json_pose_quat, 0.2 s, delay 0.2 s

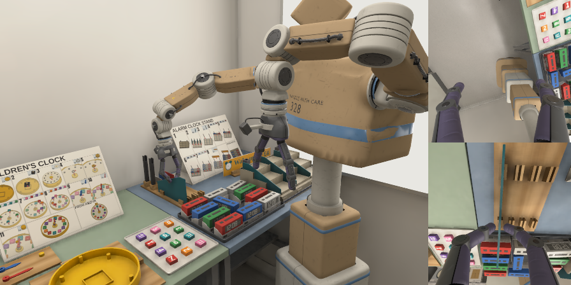R 441 -436 111, -7 19 -98, -95 -32 0, 13, tips 0 -15 146, 0 15 147. L 368 179 338, 0 0 -100, 0 -100 0, 126, tips 0 75 146, 0 -74 147. Base. Camera 796 770 636, -40 -87 -29, -90 43 -3
{"right": {"position": [0.441, -0.436, 0.111], "rotation": [0.057, -0.807, 0.582, 0.082], "gripper": 0.013, "thumb": [0.000, -0.015, 0.146], "index": [0.000, 0.015, 0.147]}, "left": {"position": [0.368, 0.179, 0.338], "rotation": [0.001, -1.000, 0.000, 0.001], "gripper": 0.126, "thumb": [0.000, 0.075, 0.146], "index": [0.000, -0.074, 0.147]}, "base": [0.000, 0.000, 0.000]}

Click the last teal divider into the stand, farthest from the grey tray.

{"right": {"rotation": [0.058, -0.807, 0.582, 0.081], "gripper": 0.003, "thumb": [0.000, -0.010, 0.146], "index": [0.000, 0.010, 0.147]}, "left": {"rotation": [0.000, -1.000, 0.000, 0.001]}}
